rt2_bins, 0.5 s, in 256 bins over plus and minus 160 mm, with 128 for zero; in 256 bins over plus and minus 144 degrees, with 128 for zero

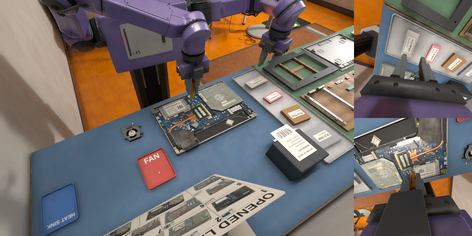R 394 88 941, 0 0 -100, 6 -100 0, 16. L 350 429 922, 0 0 -100, 93 37 0, 34. Base. Camera 846 -97 1390, -60 16 -78, 31 95 -4

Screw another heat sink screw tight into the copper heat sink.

0 130 128 128 128 128 185 254 128 128 128 128 128 128 162 128 128 128
